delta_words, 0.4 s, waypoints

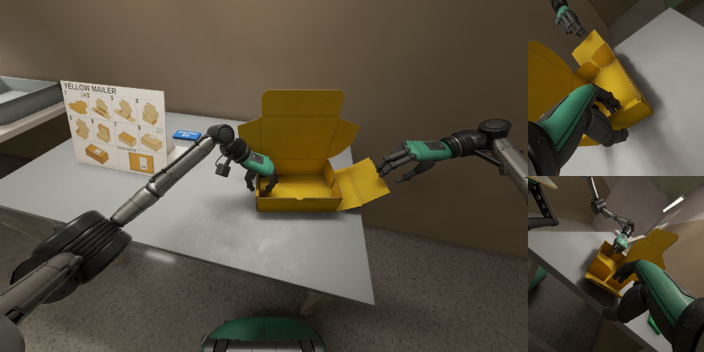R 378 380 358, -42 91 2, -91 -42 3, 59, tips 15 10 124, 24 84 125, 6 84 125, -10 40 66, -22 39 60. L -5 447 366, 0 100 1, -100 0 1, 34, tips 15 -14 124, 24 -62 126, 6 -64 125, -10 -40 67, -22 -39 59. Base. Head 0 38. Camera 1270, 0 73 68, 100 0 0

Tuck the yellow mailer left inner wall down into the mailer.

R right 0 close 1t500500500i500501500m500500500r500500501l500500500 L left 11 up 4 close 8t500500500i500509500m500508500r500500499l500500500 B500500500
